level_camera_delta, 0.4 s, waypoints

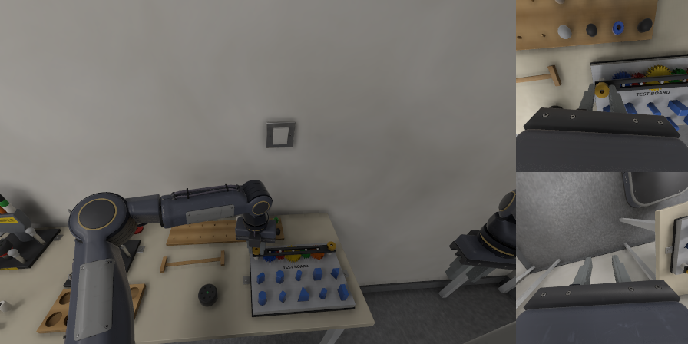R 495 506 257, 0 100 0, -99 0 12, 37. L -5 587 378, 0 100 0, 99 0 -10, 25. Base. Camera 658, 0 60 80, 100 0 0

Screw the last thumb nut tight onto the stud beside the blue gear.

R500500500 L500499500500441500512 B500500500
